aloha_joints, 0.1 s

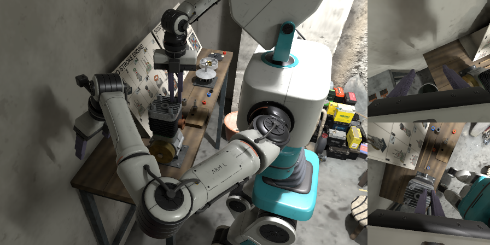R joints 145 -2 -121 91 -31 70 136, 368 45 252, 1 1 -100, -95 -33 -1, 13. L joints 107 68 -88 110 -92 83 32, 509 318 230, 41 -7 -91, -18 -98 0, 93. Torso joints 346. Base. Camera 34 773 824, 29 -70 -65, -92 -39 0
[1.859, 1.194, -1.540, 1.925, -1.599, 1.445, 0.567, 0.72, 2.530, -0.033, -2.118, 1.596, -0.534, 1.213, 2.376, 0.10, 0.346, 0.000, 0.000, 0.000]

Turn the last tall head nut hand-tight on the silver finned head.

[1.859, 1.194, -1.541, 1.925, -1.599, 1.445, 0.567, 0.72, 2.533, -0.034, -2.121, 1.600, -0.531, 1.213, 2.386, 0.22, 0.346, 0.000, 0.000, 0.000]
